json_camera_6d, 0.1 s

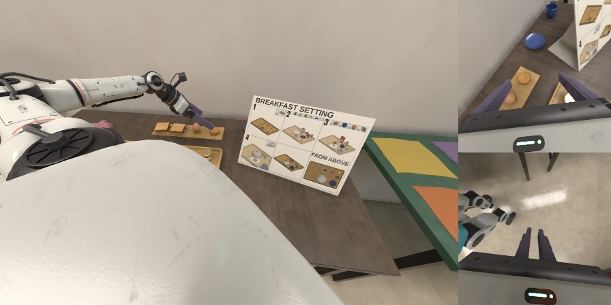R 406 446 70, 0 70 71, 88 34 -33, 18. L -113 -155 710, 57 31 76, 49 62 -62, 128. Base. Head 54 46. Camera 1369, 0 -70 -72
{"right": {"position": [0.406, 0.446, 0.070], "rotation": [0.469, -0.630, 0.618, 0.883, 0.336, -0.328], "gripper": 0.018}, "left": {"position": [-0.113, -0.155, 0.710], "rotation": [0.659, -0.723, -0.207, 0.485, 0.619, -0.618], "gripper": 0.128}, "base": [0.000, 0.000, 0.000], "head": [0.950, 0.801]}

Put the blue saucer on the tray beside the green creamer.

{"right": {"position": [0.406, 0.446, 0.070], "rotation": [0.470, -0.630, 0.618, 0.883, 0.336, -0.328], "gripper": 0.018}, "left": {"position": [-0.085, -0.178, 0.732], "rotation": [0.640, -0.726, -0.252, 0.469, 0.629, -0.620], "gripper": 0.128}, "base": [0.000, 0.000, 0.000], "head": [0.949, 0.801]}
